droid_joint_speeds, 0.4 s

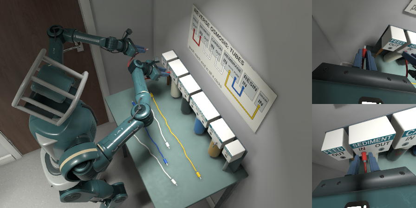R joints 97 -15 -98 62 -134 76 87, 605 155 215, 82 0 -57, 0 -100 -1, 27. L joints 118 74 -115 118 -128 52 60, 553 341 243, 83 2 -56, 2 -100 0, 12. Torso joints 397. Base. Camera 112 -727 1339, 26 52 -82, 90 -44 0

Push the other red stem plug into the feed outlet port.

[0.20, 0.36, 0.04, 0.73, 0.10, 0.27, 0.23, 0.73, -0.06, -0.37, -0.01, 0.12, -0.21, 0.22, 0.52, 1.00, 0.002, 0.000, 0.000, 0.000]
